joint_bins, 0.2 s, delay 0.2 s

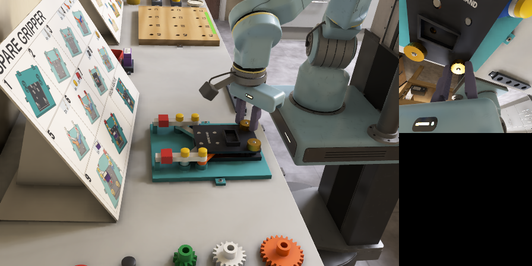R joints -78 29 -43 110 10 60 147, 379 330 900, 0 0 -100, 62 -78 -1, 25. Torso joints 415. Camera 583 1030 1337, -14 -82 -55, -99 12 7

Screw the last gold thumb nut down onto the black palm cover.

128 127 128 128 127 129 128 141 128
